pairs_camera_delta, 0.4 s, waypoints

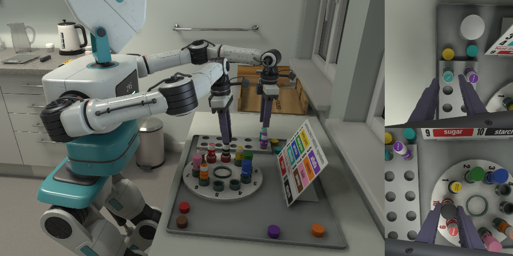R 126 32 1114, 16 90 40, -31 43 -85, 32. L 294 -26 1250, 1 90 44, 3 44 -90, 41. Base. Camera 642, -1 -90 -44

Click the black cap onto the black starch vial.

R: position x=-2 y=+6 z=+4 rotation rx=+0.1 ry=+0.0 rz=+0.0 grip=-10
